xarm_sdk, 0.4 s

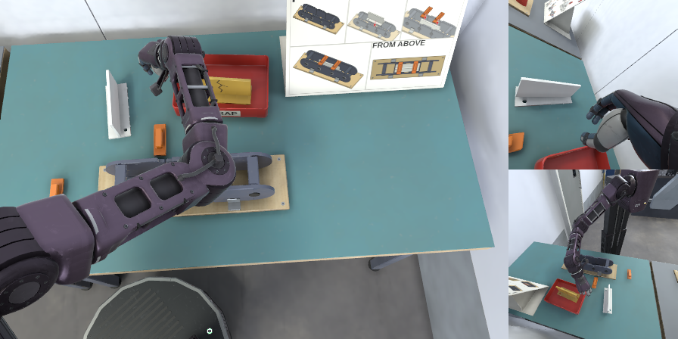R 386 -531 139, 7 -1 -100, 99 12 7, 21, tips 12 23 104, 20 56 105, 5 57 105, -8 34 56, -18 33 50. Base. Camera -172 -326 1006, 25 -23 -94, -68 -73 -1
arm.set_servo_cartesian([386.3, -531.3, 139.1, 176.2, 1.1, 96.9])
arm.set_gripper_position(224)
arm.move_thumb(12.5, 22.6, 104.0)
arm.move_index(19.9, 56.5, 105.2)
arm.move_middle(5.4, 56.6, 105.1)
arm.move_ring(-8.2, 33.5, 55.7)
arm.move_little(-18.0, 33.0, 49.6)
base.move(0.0, 0.0, 0.0)

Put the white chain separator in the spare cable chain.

arm.set_servo_cartesian([415.8, -486.8, 135.4, 176.0, 0.3, 115.3])
arm.set_gripper_position(226)
arm.move_thumb(12.6, 22.7, 103.9)
arm.move_index(19.9, 56.3, 105.1)
arm.move_middle(5.4, 56.3, 104.9)
arm.move_little(-17.8, 33.0, 49.8)
base.move(0.0, 0.1, 0.0)
